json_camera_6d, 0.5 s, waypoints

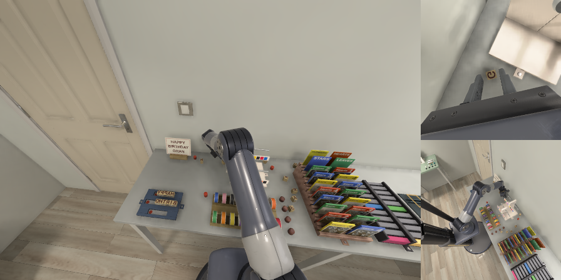R 83 123 910, 40 62 67, 55 43 -72, 36. Base. Camera 730, 0 -76 -65
{"arm": {"position": [0.083, 0.123, 0.910], "rotation": [0.734, -0.656, 0.174, 0.551, 0.426, -0.717], "gripper": 0.036}, "base": [0.000, 0.000, 0.000]}

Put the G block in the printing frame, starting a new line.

{"arm": {"position": [0.091, 0.137, 0.923], "rotation": [0.731, -0.659, 0.178, 0.555, 0.422, -0.716], "gripper": 0.036}, "base": [0.000, 0.000, 0.000]}
